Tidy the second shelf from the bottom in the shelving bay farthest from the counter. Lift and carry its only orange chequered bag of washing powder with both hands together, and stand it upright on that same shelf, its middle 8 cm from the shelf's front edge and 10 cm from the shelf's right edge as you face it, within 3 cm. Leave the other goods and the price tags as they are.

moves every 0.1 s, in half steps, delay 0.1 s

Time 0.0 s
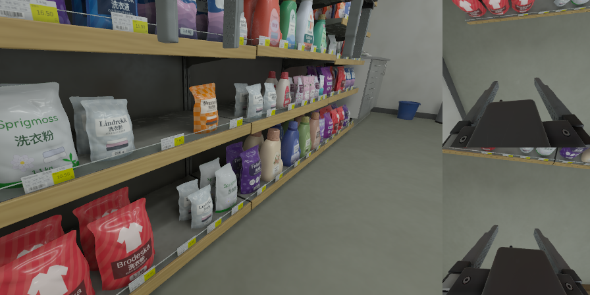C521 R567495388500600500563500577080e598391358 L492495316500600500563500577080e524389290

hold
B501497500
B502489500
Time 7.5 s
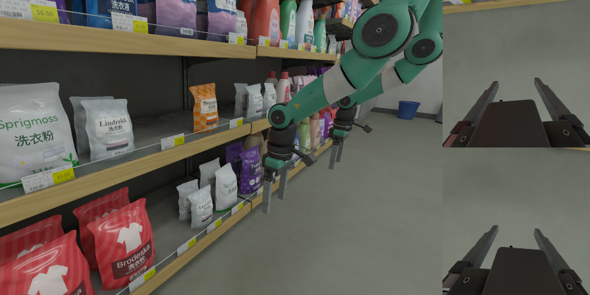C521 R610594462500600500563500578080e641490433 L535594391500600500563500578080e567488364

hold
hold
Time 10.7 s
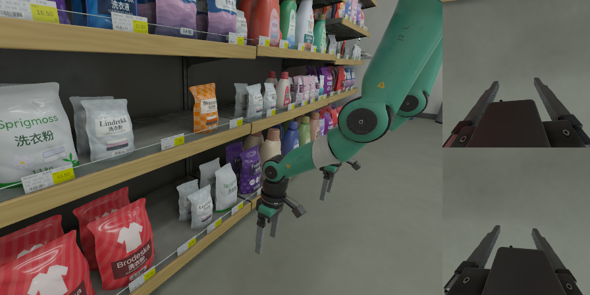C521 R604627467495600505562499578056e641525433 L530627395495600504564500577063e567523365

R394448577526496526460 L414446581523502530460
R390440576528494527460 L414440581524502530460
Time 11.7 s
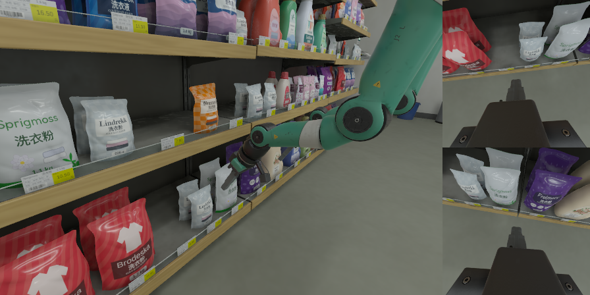C521 R557593493453580537557495582000e634524438 L497593429455580539566502575000e567523366

R402394527520494531500 L452394563526504526500
R406392520520494531500 L455390560526502526500
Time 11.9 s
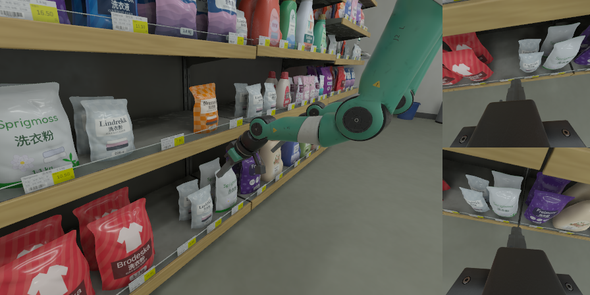C521 R550586494448575540556496583000e633524438 L494586433451575543567501574000e567523366

R408388517518494530500 L460388557524502526500
R411384511518492530500 L463386556524502524500
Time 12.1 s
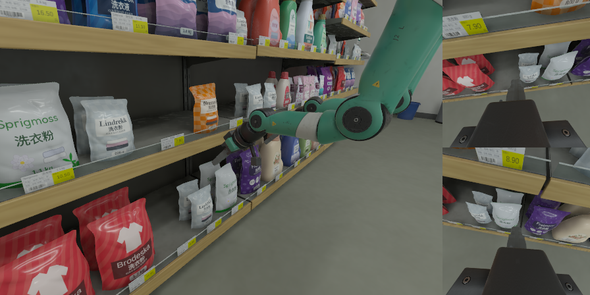C521 R543577496441568543555496583000e631524439 L490577438445568549567501574000e567523366

R414382508516492530500 L465382554522504523500
R415382504516492530500 L470380552522504523500
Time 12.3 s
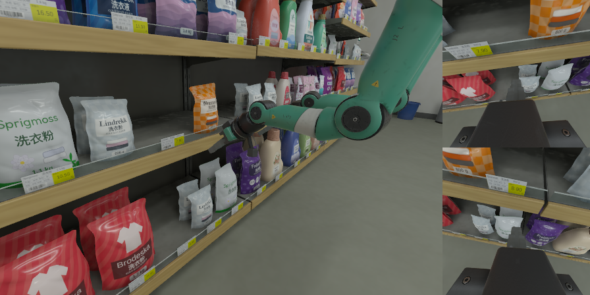C521 R533564497432559545553497585000e629523440 L487564444441559555568501573000e567523367

R418380501515494527500 L473380548522502523500
R421380498513494527500 L476380545523502521500
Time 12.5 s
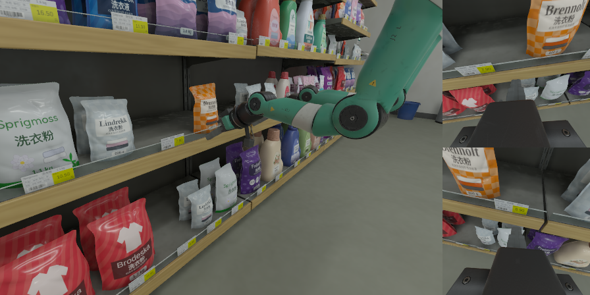C521 R526554497427551546552497585000e626523440 L484554448437551558568501573000e566522368

R429384494511494526500 L480386540522502519500
R438394492510494524500 L483394537520502518500
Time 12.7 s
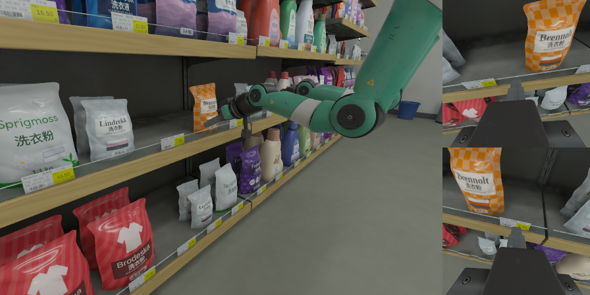C521 R520544496423544546551499586000e624522441 L482544451435544562569500573000e565522369

R452416492509496519500 L490418528516502515500
R466436494506496514500 L494440519511502512500
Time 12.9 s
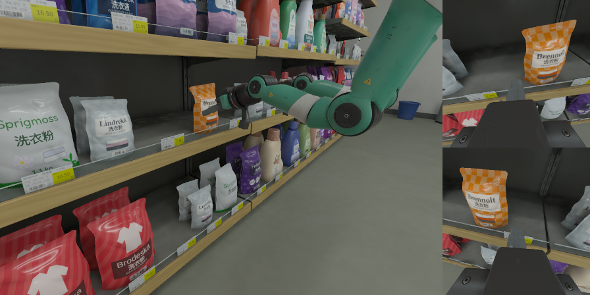C521 R517538495421540546550499587000e621521442 L482538453434540563569500572000e565522370

R482466497503498509500 L497466510
R492484500
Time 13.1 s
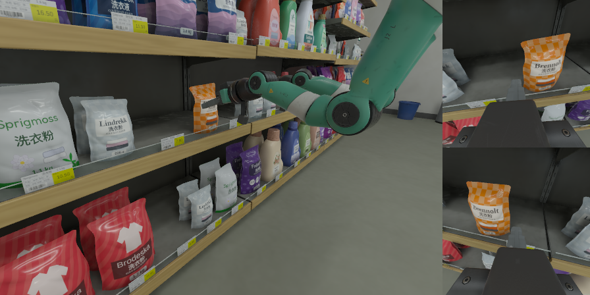C521 R515534495419536546549500587000e620521442 L481534454433536565570500572000e564522371

L498496501
hold
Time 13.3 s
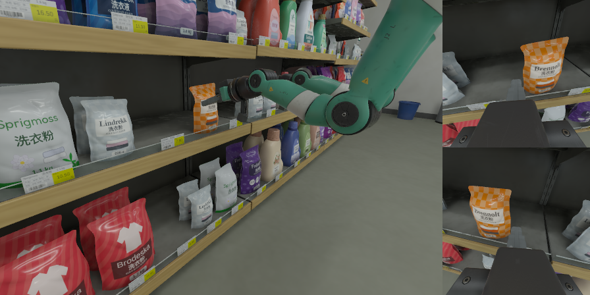C521 R515534495419536546549500587000e620521442 L481534455433536565570500572000e564522371

hold
L500500500
hold
R494502505 L493502504
R483506514499500498500 L480506511
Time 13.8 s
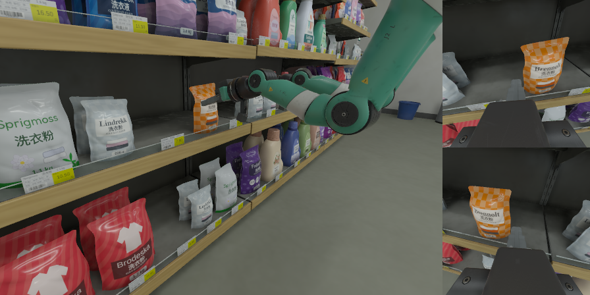C521 R514534495419536546549500587000e620521442 L481534455433536565570500572000e564521371

R462512529499498496500 L460512524499502498500
R443520546497498495500 L440520541497502495500
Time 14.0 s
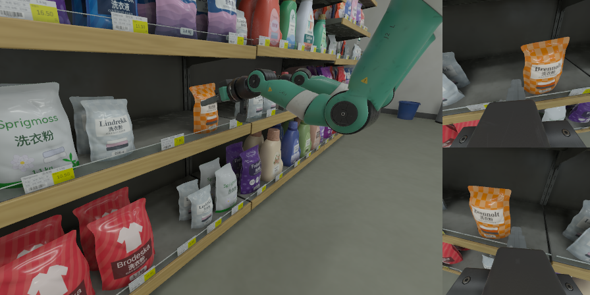C521 R513535496419537546549500587000e617520444 L479535455433536565570500572000e562521373

R427524556498496493500 L428524554495504494500
R421528562496496493500 L423528563493504494500
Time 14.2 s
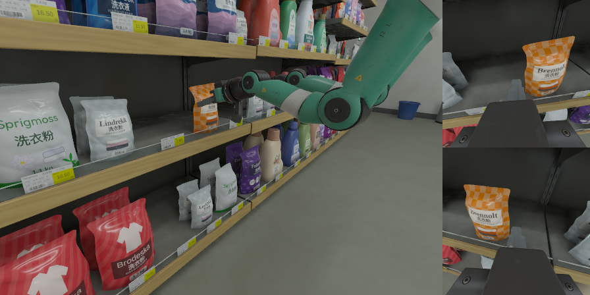C521 R506537501419538544548500588000e611517447 L472537460434538565570500571000e556518377

R429526556496496493500 L431526559495504494500
R443522544495498494500 L445522546495504494500
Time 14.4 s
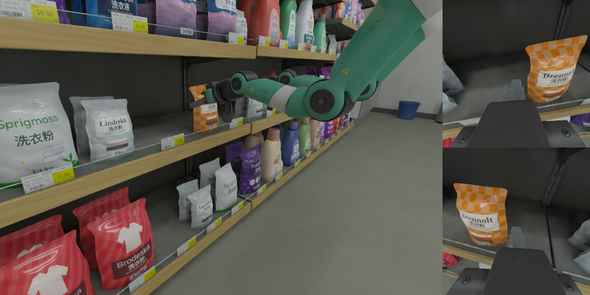C521 R501539505419540543547500588000e604512452 L467539464436540565571500570000e550513383

R462514529 L464514529497502497500
L483508514
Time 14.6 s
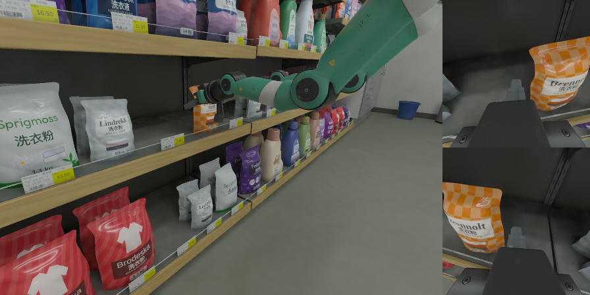C521 R495541509420542542547500588000e599507455 L462541469437541566572499569000e546509386

hold
hold
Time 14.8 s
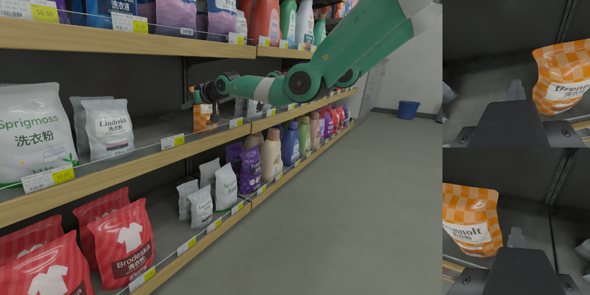C521 R495541510420542542547500588000e598506456 L461541469437542565572500569000e545508387

hold
hold
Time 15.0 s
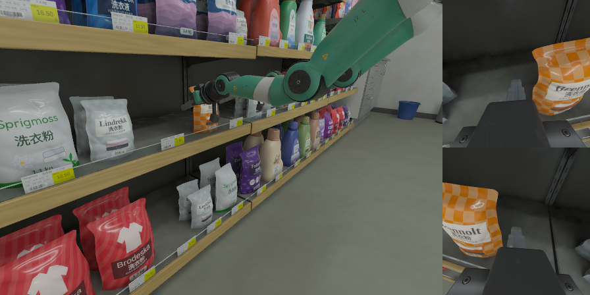C521 R495541510420542542547500588000e598506456 L461541469437542565572500569000e545508387

hold
R500500500
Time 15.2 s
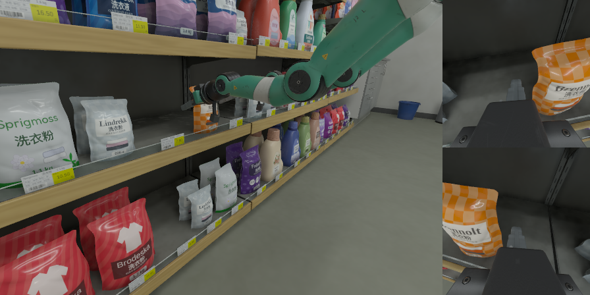C521 R495541510420542542547500588000e598506456 L461541469437542565572500569000e545508387

R498500499
hold
R498500499
hold
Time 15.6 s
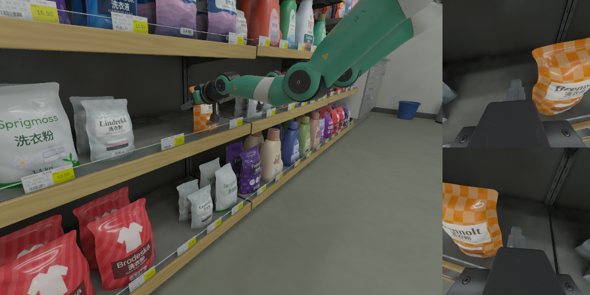C521 R495541510420542542547500588000e598506456 L461541469437542565572500569000e545508387

hold
R492500491 L506500508
R485500481 L513500519
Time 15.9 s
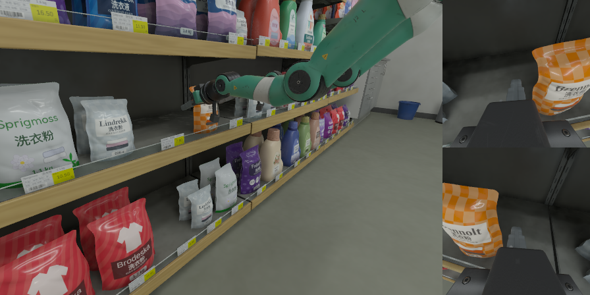C521 R495541510420542542547500588000e598506456 L461541469437542565572500569000e545508387

R477498472 L523500530
R474500467 L526500533
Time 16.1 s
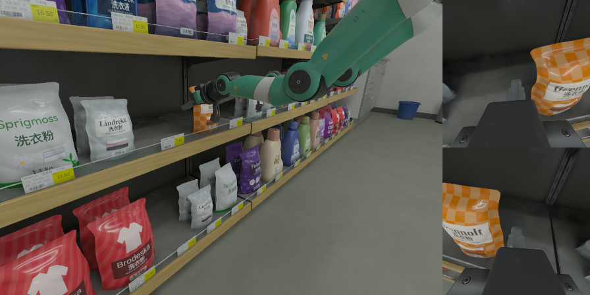C521 R493541508420542542547500588000e596505455 L463541471437542565572500570000e545508389

R476500470 L526500531
R477502472 L523500528
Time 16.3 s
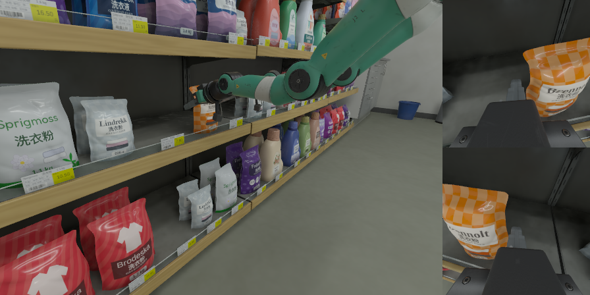C521 R491541505420542542547500588000e595504454 L465541475437542565572500570000e546508390

R480498477 L518500522
R483498478 L517500520
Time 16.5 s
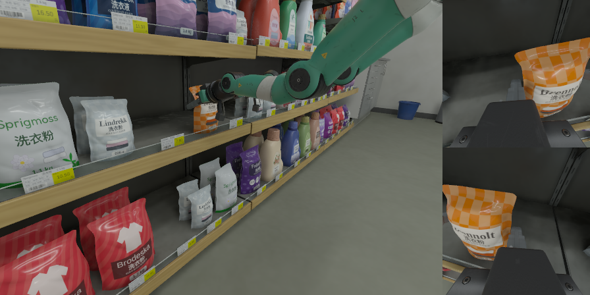C521 R490541504420542543547500588000e594504453 L466541476437542565572500570000e547507391

R485496481500498500500 L514498517
R487492486 L511492514
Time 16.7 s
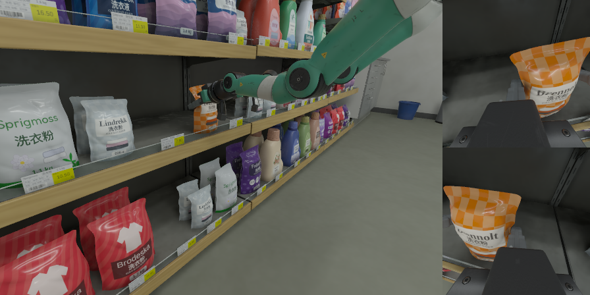C521 R488541502420543543547500588000e593503453 L468541477437542565572500570000e547507392

R488476490 L505478512
R487460494 L502462513500502500500
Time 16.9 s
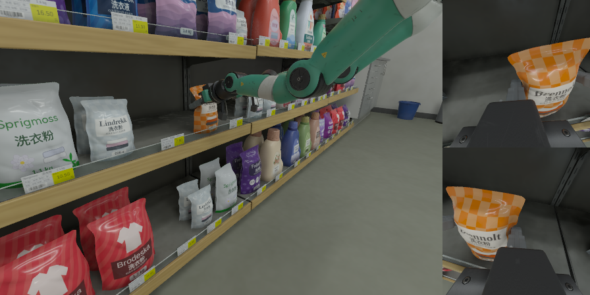C521 R488541502421543543547499588000e593503452 L468541477437542565571500570000e547507392

R486446498 L500446515
R484438499 L497438516
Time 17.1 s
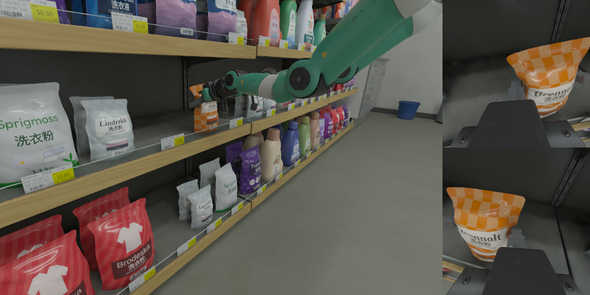C521 R488538502421543543547499588000e593503452 L468538478437543565572500570000e547507392

R484442499 L495442515
R486452498 L498454514
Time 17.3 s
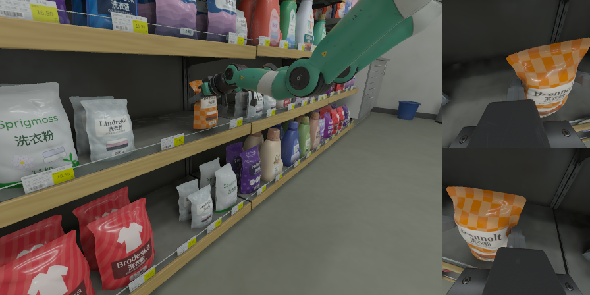C521 R487534502421543543547499588000e592502453 L467533478437543565572501570000e546506393

R488468497 L501470511
R491480495
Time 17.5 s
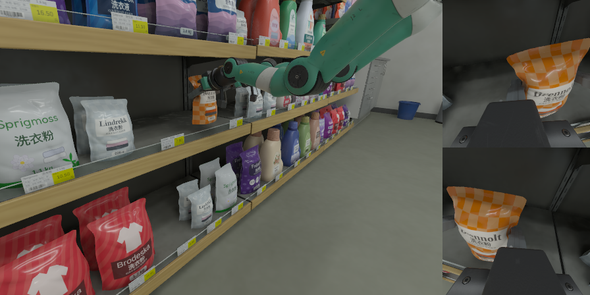C521 R487531503421543543547499588000e592502453 L467530479437543564572501570000e546506393

hold
hold
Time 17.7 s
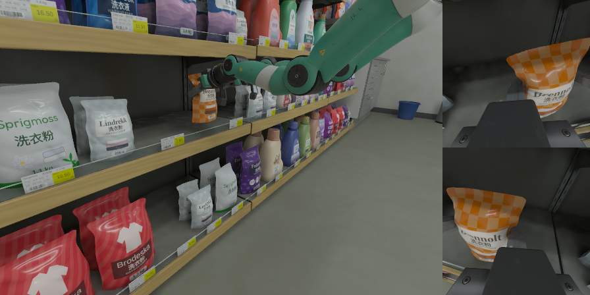C521 R487530503421543543547499588000e592502453 L467529479437543564572501570000e546506393

hold
hold
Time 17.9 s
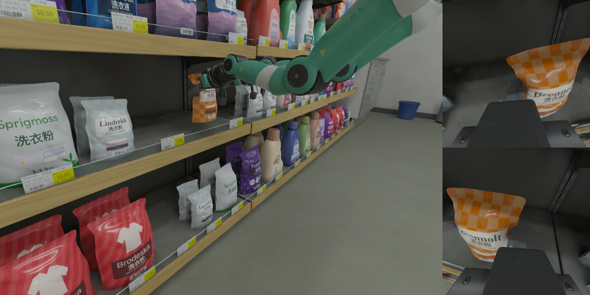C521 R487529503421543543547499588000e592502453 L467529479437543565572501570000e546505393

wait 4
R498492501 L510494515
R505492510499500502500 L516494523502504499500
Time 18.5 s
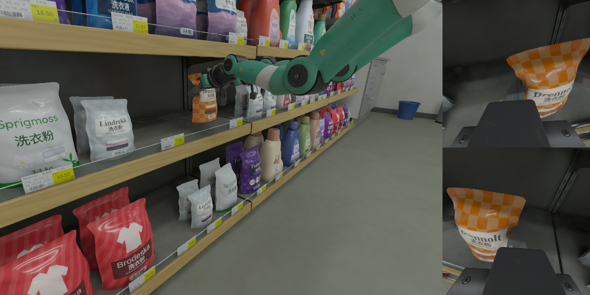C521 R487529503421543543547499588000e592502453 L467529479437543565572501570000e546505393

R517494526499502502500 L530494540502508499500
R529494538499506502500 L540494554502510501500
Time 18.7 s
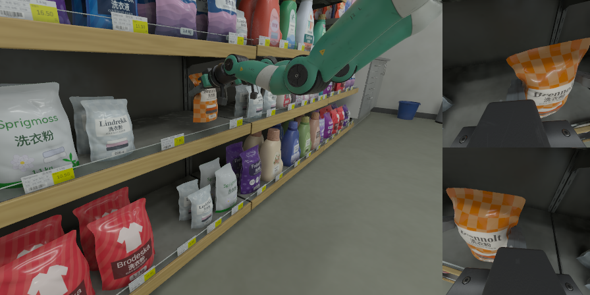C521 R488529505421543544548499588000e593503454 L468529481438543565572500569000e546505394

R537494551499506504500 L552494565502512501500
R545494559499508504500 L558494573502512501500
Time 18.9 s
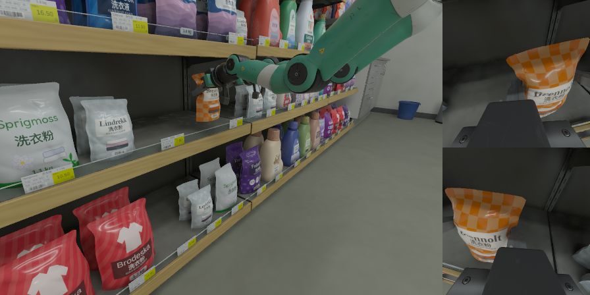C521 R493530510422543546551499586000e595504455 L473529486440543567575501566000e547504396

R550496563499508502500 L563496577502514499500
R550498563499510502500 L562500579502514499500
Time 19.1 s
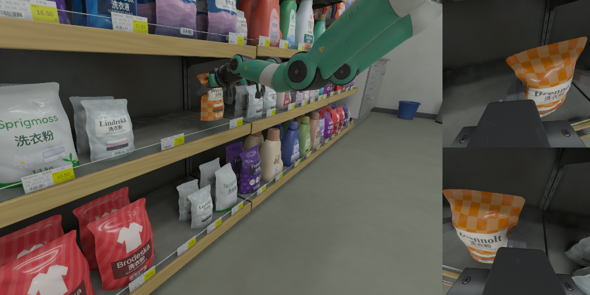C521 R497530516424543548553499585000e597505457 L478530492442543569577501564000e548502399

R547510560499510502500 L558510573502512501500
R540520554499508502500 L554518566502512501500
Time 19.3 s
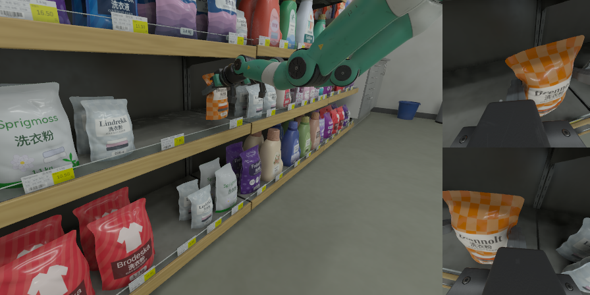C521 R501530520425543550555499583000e599506458 L481531496444543570578500562000e549500402

R530528540499506502500 L544528555
R519534527 L532532541502508499500
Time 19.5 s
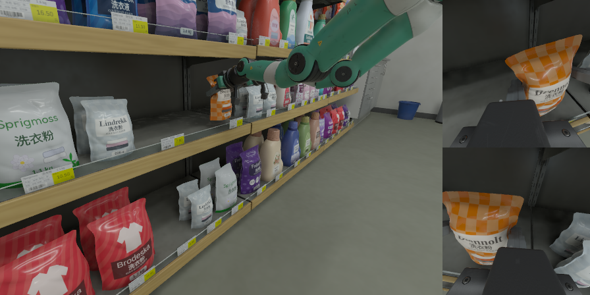C521 R504533525426543552557499582000e601506459 L485533501445543572580501560000e549498405

R509536513 L519532527
R499534502 L509530517
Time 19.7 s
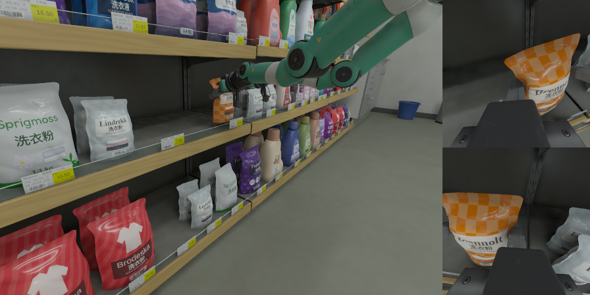C521 R506537527427543553558499581000e601507460 L486537503446543572581500559000e549496407

R495526496 L507524512
R493518496 L505516510
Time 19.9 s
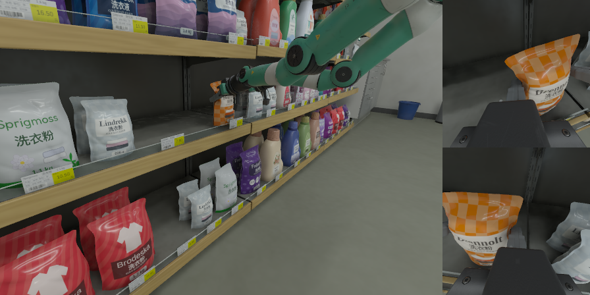C521 R506540527427543553558499581000e601507460 L486540503447543573581500559000e549494408

L505506510
hold
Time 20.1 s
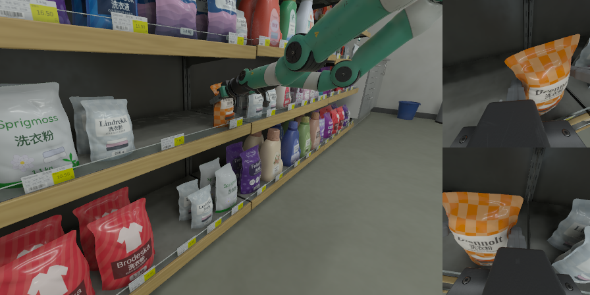C521 R506541527427543553558499581000e601506460 L486541503447543573581500559000e548493409

hold
hold
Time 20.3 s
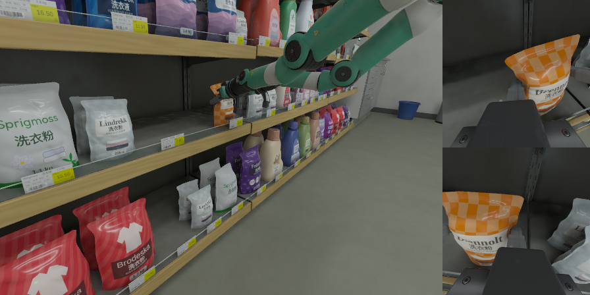C521 R506541527427543553558499581000e601506460 L486541503447543573581500559000e548492409

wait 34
R499496502 L500496500
R506496508 L494496492
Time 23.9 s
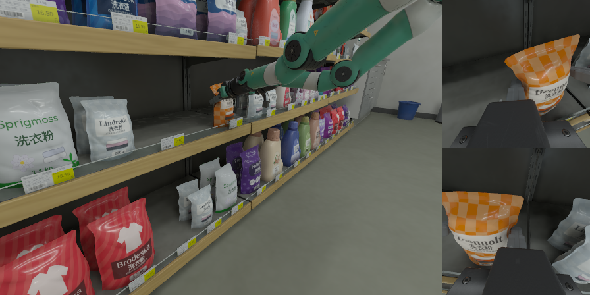C521 R506541527427543553558499581000e601506460 L486541503447543573581500559000e548492409

R515496519 L485496481
R524496524 L479496471
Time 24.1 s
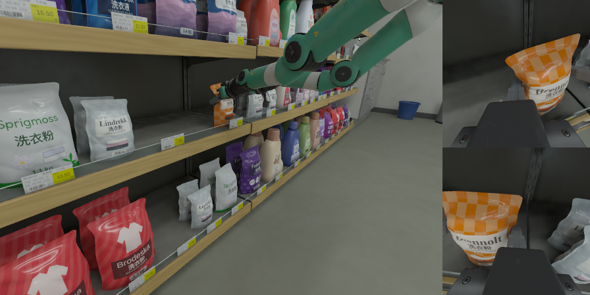C521 R507541529427543552558499582000e602507461 L486541502447543573581500559000e548495407

R539496518501500502500 L487496459501500502500
R552496501501500502500 L506494450501500502500
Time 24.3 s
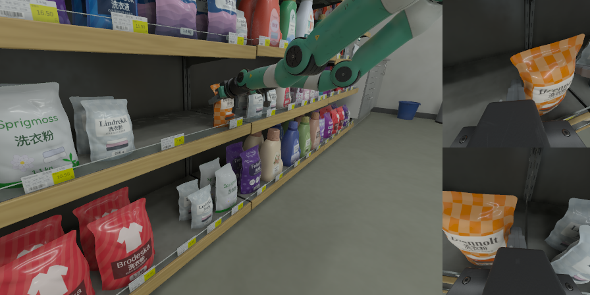C521 R509540530426543552558500582000e604507462 L484540500447543573581500559000e548498404

R566492474503500503500 L538492440503500503500
R575488451503500505500 L561488435503500503500
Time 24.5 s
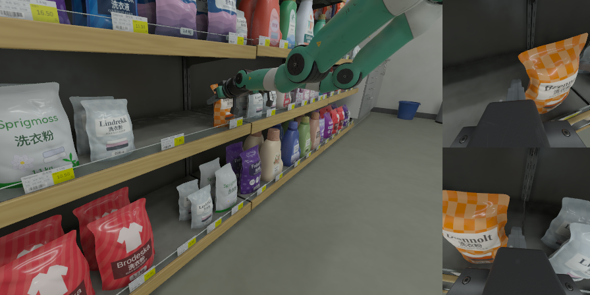C521 R513540531426542552558500582000e608511459 L485540496447542574581500559000e552505398

R579484436505500506500 L577484431505500506500
R583482431505500506540 L581482430505500506540
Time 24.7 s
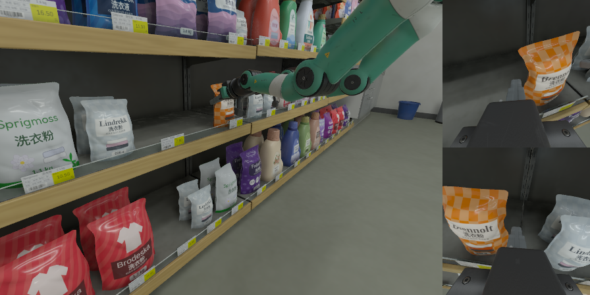C521 R520539526425541553558500582000e615516454 L490539490446541574581500558000e557512391

R581482432505500506540 L581482432505500506540
R574484439503500505540 L574484439505500506540
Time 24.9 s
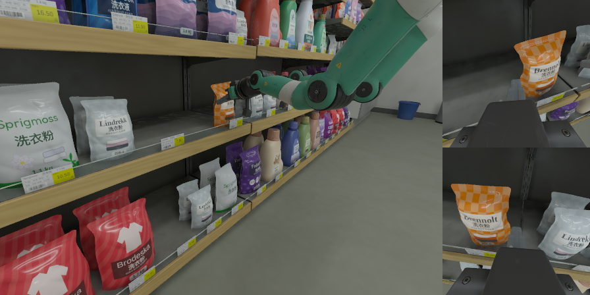C521 R529537519425538553558499582010e622520448 L499537483446539574581501558006e563517384

R558488450503500503540 L560486453505500504540
R541490466503500503540 L541490466503500503540
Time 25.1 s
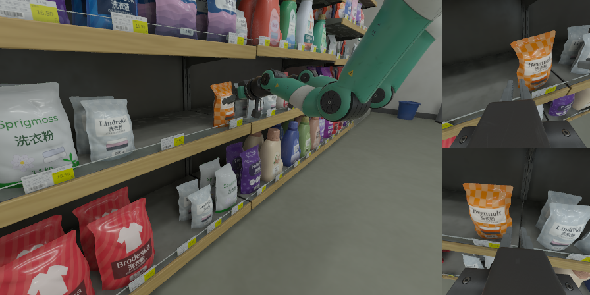C521 R533536515424538554558500582032e628523443 L504536479445538575581502558027e567520378

R520494481501500502540 L522494482502500501540
R508498494501500502527 L509496492499500502531
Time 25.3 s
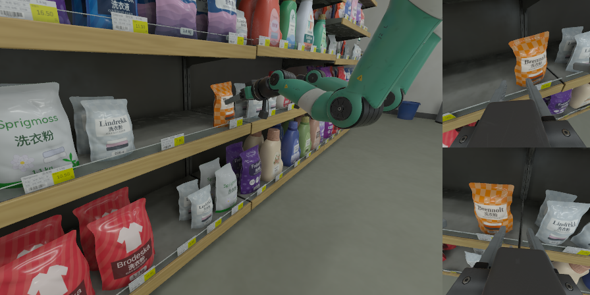C521 R537535512424536554558499582061e631523441 L507535476445537575581502558056e569521376

R501500498500500500500
hold
